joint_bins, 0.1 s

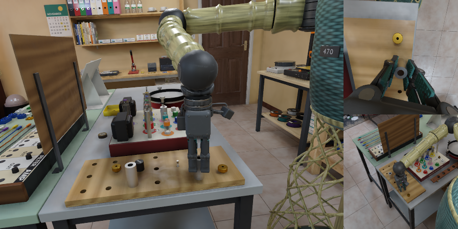R joints 91 23 73 117 -97 -76 108, 561 66 65, 0 -1 -100, 23 97 -1, 23. Torso joints 678. Base. Camera 658 527 361, -7 -94 -33, -99 10 -6

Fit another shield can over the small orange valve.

131 129 129 130 132 127 128 31 128 128 128 128
